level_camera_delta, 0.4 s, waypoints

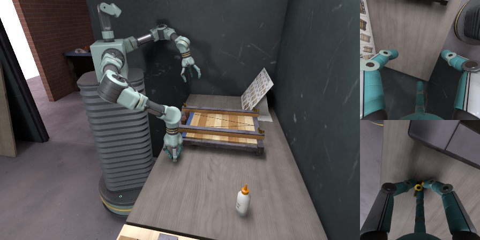R -49 648 803, 0 100 0, 93 0 -38, 16, tips 0 -18 147, 11 7 147, -15 9 147. L 74 423 1422, 24 97 -3, -85 20 -49, 100, tips 0 58 147, 51 -29 146, -50 -29 147. Base. Camera 663, -1 48 88, 100 3 0

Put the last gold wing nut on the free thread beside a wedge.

R498499499500500500484t500515493i486492491m517490490 L500500500500500500501t500500500i500500500m499500500 B500500500
